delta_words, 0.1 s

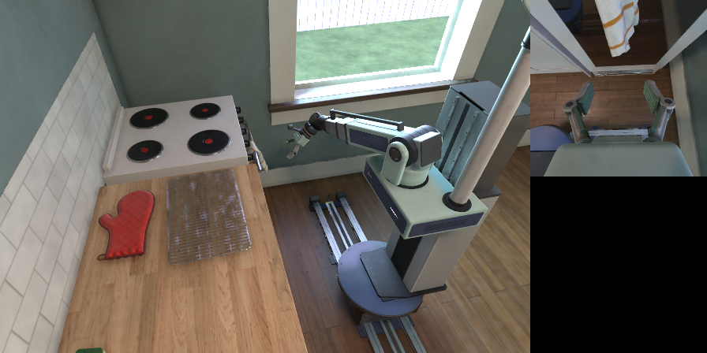R 75 1073 1377, -69 71 -14, -19 0 98, 80. Base. Camera 1788, -2 67 74, 100 3 0

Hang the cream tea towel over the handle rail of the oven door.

R right 14 up 16 away 2
